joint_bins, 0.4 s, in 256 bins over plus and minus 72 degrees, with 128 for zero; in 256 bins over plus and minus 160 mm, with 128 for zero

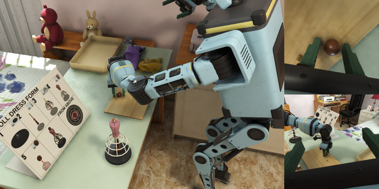R joints 40 67 -12 132 -62 29 -55, 440 -181 398, 43 90 -7, 88 -40 27, 110. L joints 81 22 -71 66 60 -83 -11, 578 172 22, 1 0 -100, 79 61 1, 42. Torso joints 432. Base. Camera -107 1126 1040, 37 -66 -66, -88 -48 -2

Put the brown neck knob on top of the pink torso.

128 128 128 128 128 128 128 255 128 128 128 128 128 128 128 78 128 128 128 128
